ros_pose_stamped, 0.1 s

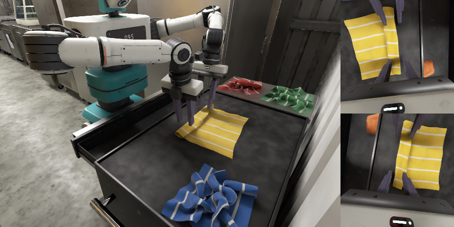R 475 -55 1003, 1 21 -98, 100 5 2, 37. L 470 87 1002, 4 -20 -98, -100 -5 -3, 40. Base. Camera 780 -538 1382, -52 67 -53, 79 61 0
right_pose: {position: {x: 0.4747, y: -0.0555, z: 1.0030}, orientation: {x: -0.685, y: -0.721, z: -0.080, w: 0.069}}
right_gripper: {position: 0.0372}
left_pose: {position: {x: 0.4700, y: 0.0869, z: 1.0024}, orientation: {x: 0.720, y: -0.686, z: 0.084, w: 0.059}}
left_gripper: {position: 0.0400}
base: {forward: 0.0000, left: 0.0000, turn_left: 0.000}

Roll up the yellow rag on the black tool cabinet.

right_pose: {position: {x: 0.4736, y: -0.0565, z: 0.9880}, orientation: {x: -0.684, y: -0.722, z: -0.083, w: 0.066}}
left_pose: {position: {x: 0.4690, y: 0.0869, z: 0.9884}, orientation: {x: 0.720, y: -0.686, z: 0.083, w: 0.060}}
left_gripper: {position: 0.0350}
